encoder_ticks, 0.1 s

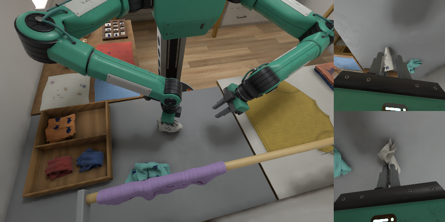R joints 98 40 -118 112 -93 67 5, 520 -183 107, 0 -1 -100, -92 40 0, 5. L joints 79 34 -88 103 -85 63 -32, 545 22 162, -7 -47 -88, 99 -14 -1, 33. Torso joints 650. Base. Camera 826 -283 719, -50 15 -85, 24 97 3
3163,2506,705,3322,987,2809,2102,5,2946,2438,1045,3225,1083,2767,1679,33,650,0,0,2048

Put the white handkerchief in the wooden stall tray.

3191,2511,705,3341,1009,2820,2105,4,2946,2438,1044,3225,1082,2767,1680,33,651,0,0,2048
